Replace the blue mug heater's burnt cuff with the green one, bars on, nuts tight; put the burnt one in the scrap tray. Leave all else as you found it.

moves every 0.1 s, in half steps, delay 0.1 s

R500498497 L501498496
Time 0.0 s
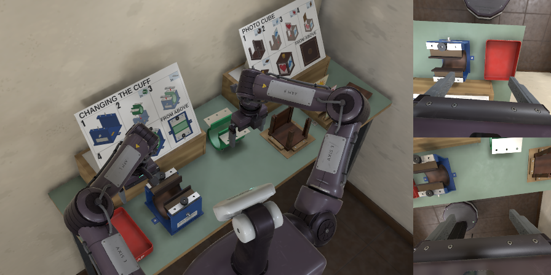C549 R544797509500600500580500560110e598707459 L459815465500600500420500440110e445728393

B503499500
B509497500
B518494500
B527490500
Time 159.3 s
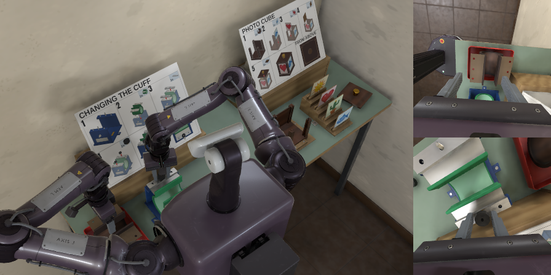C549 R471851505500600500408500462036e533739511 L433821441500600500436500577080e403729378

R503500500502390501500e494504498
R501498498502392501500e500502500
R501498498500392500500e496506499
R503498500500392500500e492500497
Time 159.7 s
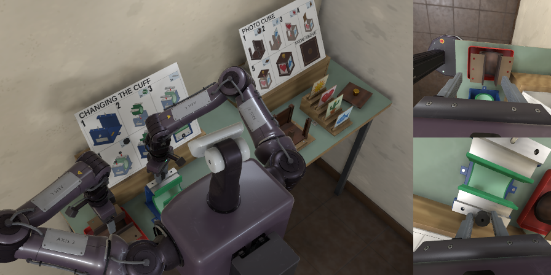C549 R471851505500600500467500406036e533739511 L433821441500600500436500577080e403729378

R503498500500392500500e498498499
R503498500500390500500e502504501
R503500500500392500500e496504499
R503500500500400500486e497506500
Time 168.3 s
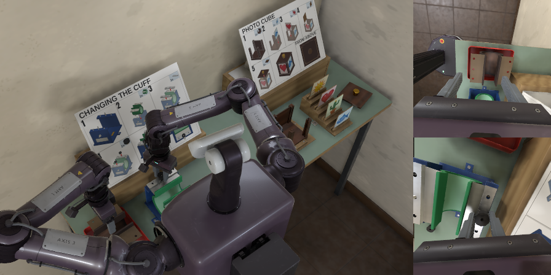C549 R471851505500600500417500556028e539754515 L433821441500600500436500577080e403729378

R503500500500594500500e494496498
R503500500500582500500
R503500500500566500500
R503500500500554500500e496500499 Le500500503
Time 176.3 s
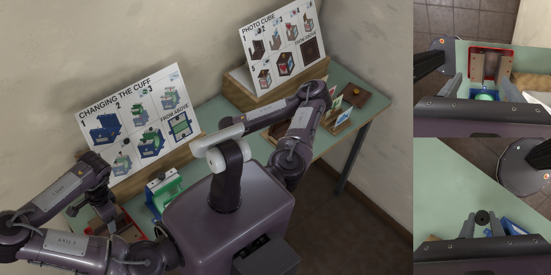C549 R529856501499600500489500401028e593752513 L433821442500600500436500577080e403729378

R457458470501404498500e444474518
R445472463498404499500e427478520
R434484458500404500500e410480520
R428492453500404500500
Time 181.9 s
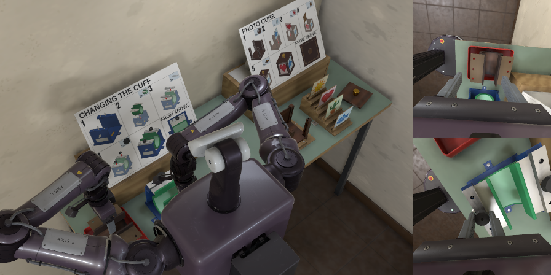C549 R493850479500600500481500598028e549753517 L433821441500600500436500577080e403728378

R504504498500604500500
R504504498500596500510
R506504499500560500508
hold
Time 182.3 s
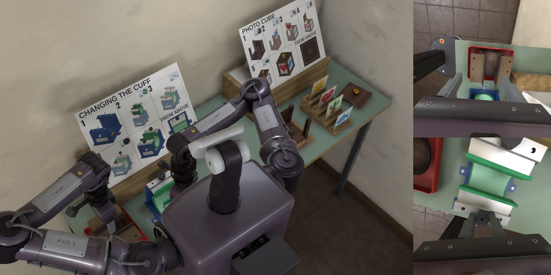C549 R493850479500600500551500586028e550757518 L433821442500600500436500577080e403729378

hold
hold
R501498498
hold
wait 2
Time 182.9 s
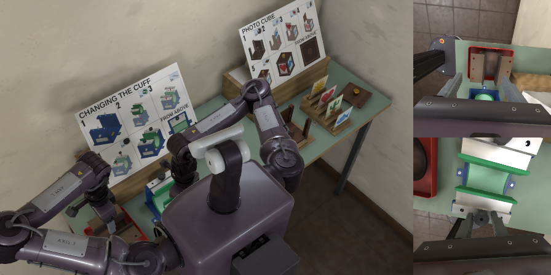C549 R493851479500600500554500584036e550757518 L433821441500600500436500577080e403729378

R501498498500456500500
R501498498500412500500e491480498
R502498501500396500500
R502498501502396501500
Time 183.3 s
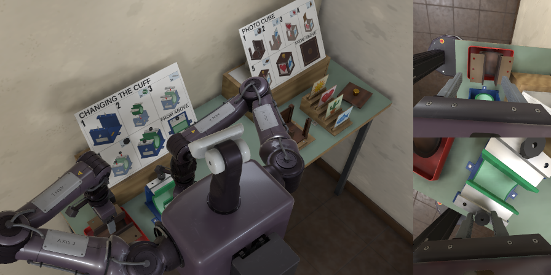C549 R493851479500600500513500599036e549755517 L433821442500600500436500577080e403729378

R501500498502396501500e491482498
R502500497500396500500
R503498500500394500500
R503498500500394500500e488474496
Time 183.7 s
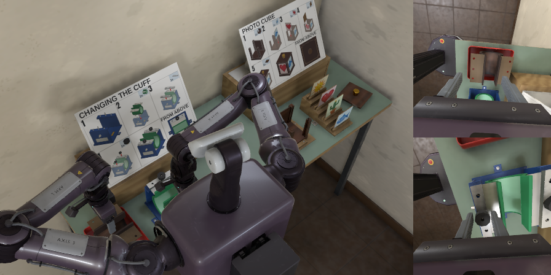C549 R493851479500600500438500578036e548751517 L433821441500600500436500577080e403729378

R503498500500394500500
R500498500500396500500
R501500498500396500500
R503498500500396500500e488476493
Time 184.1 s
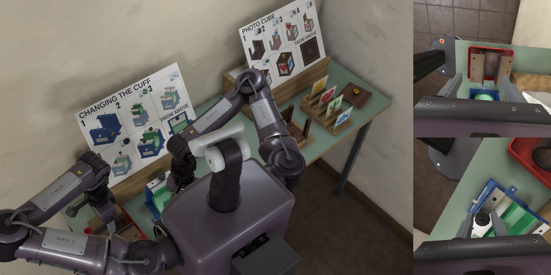C549 R493851479500600500400500509036e546746516 L433821441500600500436500577080e403728378

R501498498500396500500
R501498498500394500500
R504498498500396500500e492476494
R503498500499396502500
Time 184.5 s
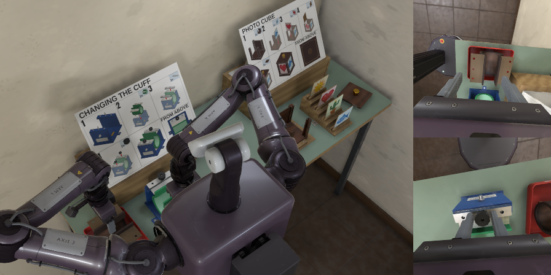C549 R493850479501600500425501434036e543741515 L433821441500600500436500577080e403729378

R501500498499394502500e487474490
R501500498500396500500
R502498501502396501500e498498499
R502498501500396500500
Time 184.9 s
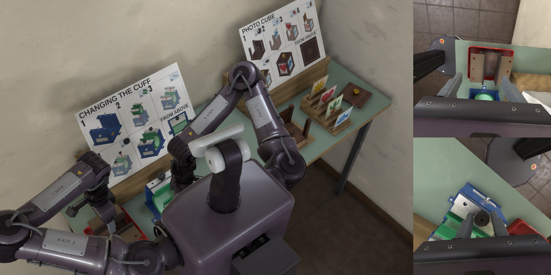C549 R493850479500600500496500400036e540735513 L433821441500600500436500577080e403729378

R503500500500396500500e502498501
R501498498500394500500e499504502
R503498500500394500500
R501500498500396500500e502500501
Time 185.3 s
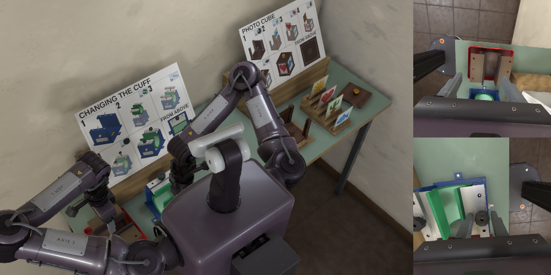C549 R493850479500600500569500428036e541736513 L433821441500600500436500577080e403729378

R503500500500396500500
R503498500500396500500
R501498498500394500500
R502498497500402500486
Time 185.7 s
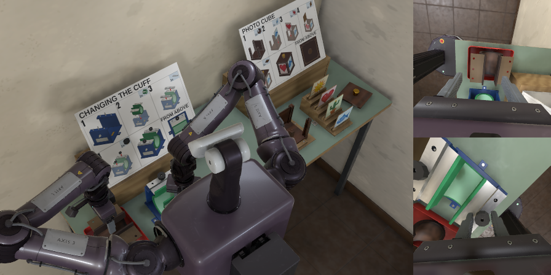C549 R493850479500600500600500500036e540734512 L433821442500600500436500577080e403729378

R503498500500440500500
hold
hold
R503500500500508500500
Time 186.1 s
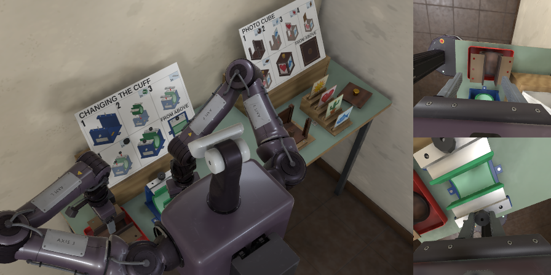C549 R493850479500600500593500536028e538731511 L433821441500600500436500577080e403729378

R503500500500544500500
R503500500500584500492
R503500500500602500500
R503500500500606500500
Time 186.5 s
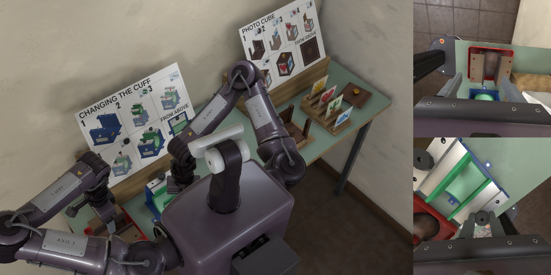C549 R493850479500600500600500493028e539733512 L433821441500600500436500577080e403729378

R503500500500606500500e508522509
R503500500500604500500
R503500500500604500500
R503500500500606500500
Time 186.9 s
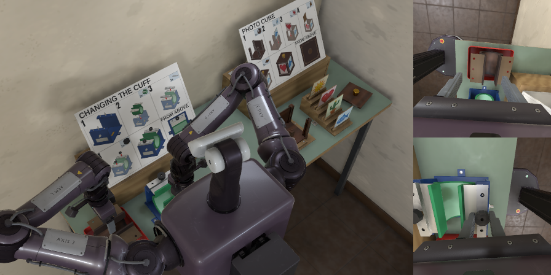C549 R493850479500600500564500423028e542738514 L433821441500600500436500577080e403729378

R503500500500604500500
R503500500500604500500e511522506
R503500500500604500500
R503500500500606500500
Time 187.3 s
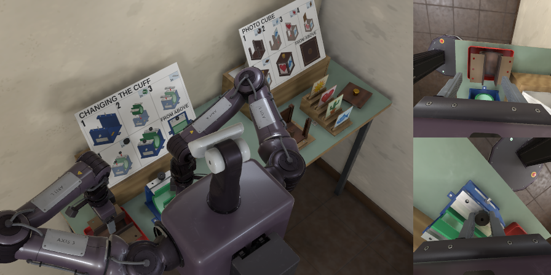C549 R493850479500600500489500401028e545744516 L433821441500600500436500577080e403729378

R503500500500606500500
R503500500500604500500e502516501
R503500500500604500500
R503500500500604500500
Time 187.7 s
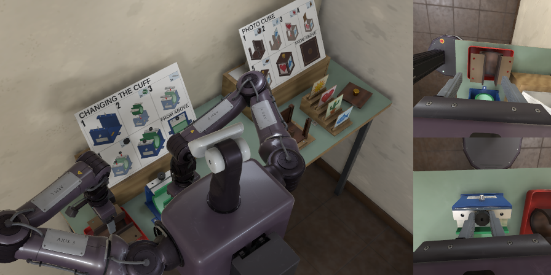C549 R493850479500600500427500432028e547749517 L433821441500600500436500577080e403729378

R503500500500606500500
R503500500500606500500
R503500500500604500500e498510499
R503500500500604500500e493492500
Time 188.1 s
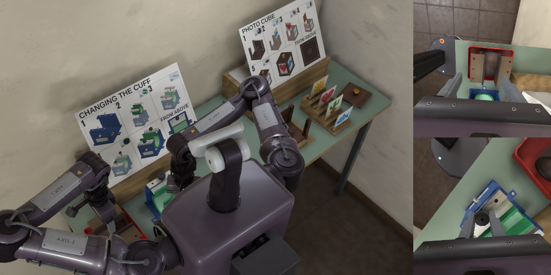C549 R493850479500600500401500516028e549754517 L433821441500600500436500577080e403728378

R503500500500604500500
R501500498500606500500e499504502
R503500500500606500500e493492500
R503500500500604500500
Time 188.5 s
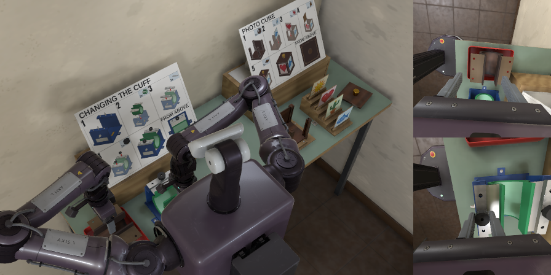C549 R493850479500600500443500582028e549754517 L433821441500600500436500577080e403729378

R503500500500604500500e502508501
R503500500500604500500e496496499
R503500500500604500500e496496499
R501500498500598500510
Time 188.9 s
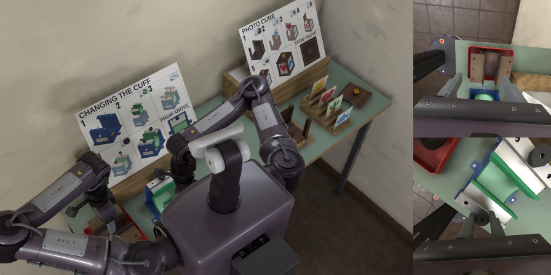C549 R493850479500600500520500598028e549754517 L433821441500600500436500577080e403729378

R503500500500560500508
R503500500500522500500
hold
hold
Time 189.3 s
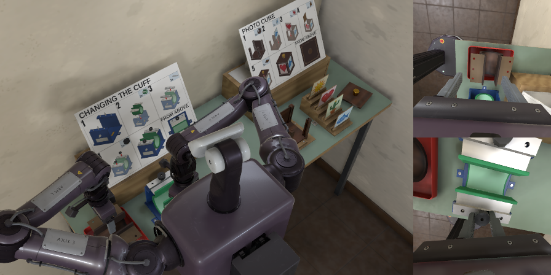C549 R493851479500600500555500584033e549755517 L433821441500600500436500577080e403729378

hold
hold
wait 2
R501498498500454500500e497486498
R501500498500410500500
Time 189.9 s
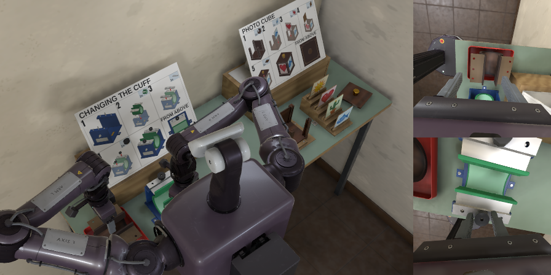C549 R493851479500600500550500587036e549755517 L433821441500600500436500577080e403729378

R501500498500396500500
R501498498500396500500e491478498
R503498500500396500500
R503498500500394500500
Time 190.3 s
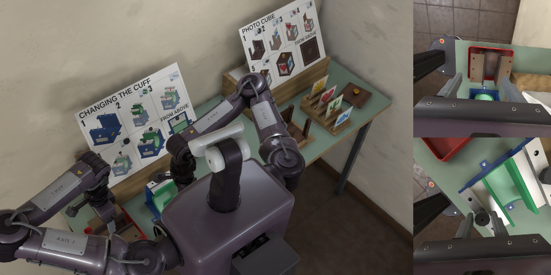C549 R493850479500600500474500596036e547751517 L433821442500600500436500577080e403728378

R501500498500394500500e492480497
R501500498500396500500
R501498498500396500500e492476497
R503498500500396500500
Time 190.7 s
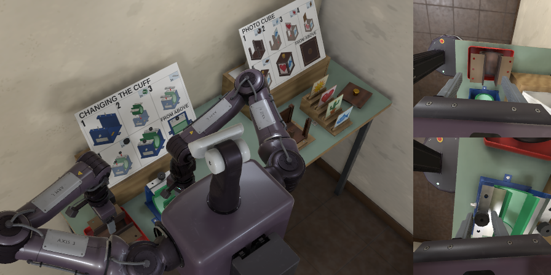C549 R493851479500600500412500548036e545747516 L433821442500600500436500577080e403729378

R503500500500394500500e491474496
R501498498500394500500
R503498500500396500500
R503500500500396500500e490472493
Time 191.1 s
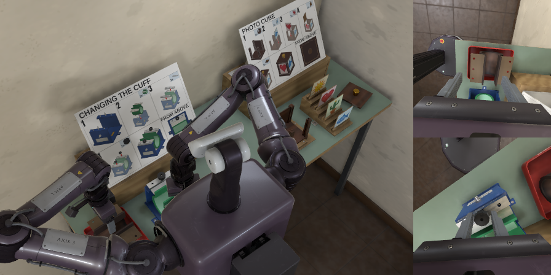C549 R493851479500600500405500469036e543741515 L433821441500600500436500577080e403729378

R502498497499396502500
R501498498500396500500e497486498
R503500500500396500500e497500500
R503500500500396500500
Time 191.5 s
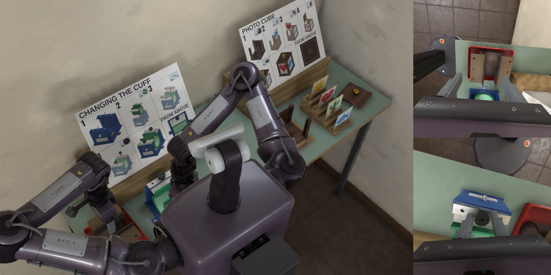C549 R493851479500600500457500410036e541736513 L433821441500600500436500577080e403729378

R503498500500394500500e502502501
R501498498500394500500
R501500498500396500500e505504504
R501498498500396500500
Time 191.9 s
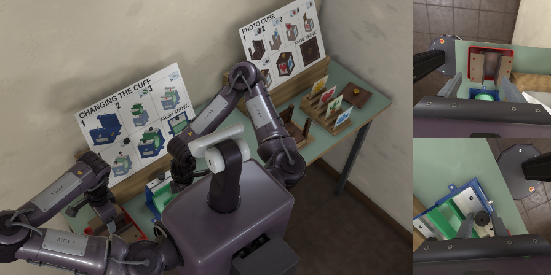C549 R493851479500600500526500403036e540736513 L433821441500600500436500577080e403729378

R503500500500396500500e503500502
R503498500499394502500e502506501
R503500500500394500500
R503500500500396500500e502500501
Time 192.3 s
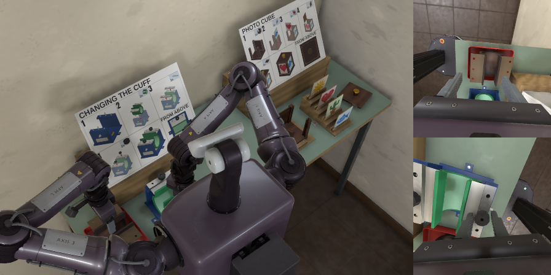C549 R493851479500600500592500461036e541736513 L433821441500600500436500577080e403729378

R503498500500396500500
R503498500500402500486
R501498498500440500500
R501500498500480500500
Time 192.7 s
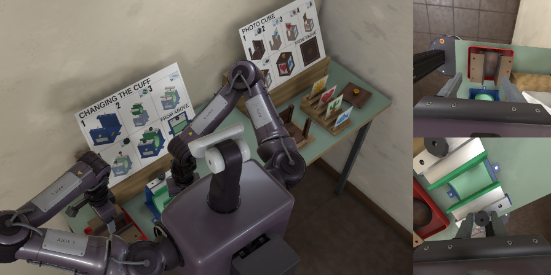C549 R493851479500600500594500533036e540734512 L433821442500600500436500577080e403729378

R503500500
R503500500500508500500
R501498498500546500500
R501498498500584500500
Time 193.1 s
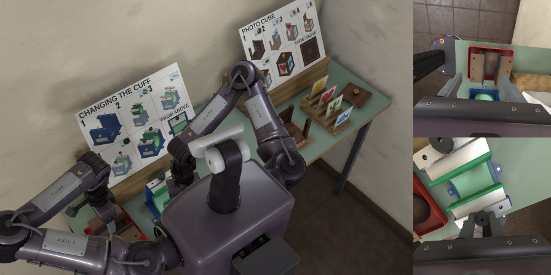C549 R493851479500600500596500529028e539734512 L433821441500600500436500577080e403729378

R501498498500602500492
R501498498500606500500
R501500498500604500500
R501500498500604500500
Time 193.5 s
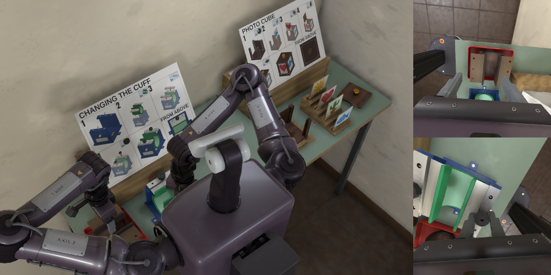C549 R493851479500600500589500454028e542739514 L433821442500600500436500577080e403729378

R501500498500604500500
R501500498500604500500e506520505
R501500498500604500500
R501500498500606500500
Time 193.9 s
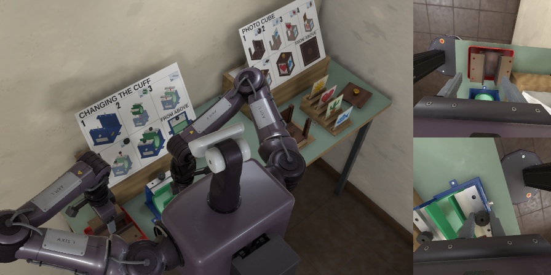C549 R493851479500600500529500404028e545745516 L433821442500600500436500577080e403729378

R501500498500606500500
R501500498500604500500
R501500498500604500500e504516501
R501500498500604500500
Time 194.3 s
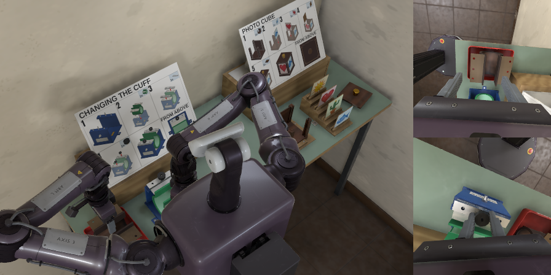C549 R493851479500600500451500413028e547750517 L433821442500600500436500577080e403729378

R501500498500606500500
R503500500500604500500
R503500500500604500500e500504500
R503500500500606500500e494490501
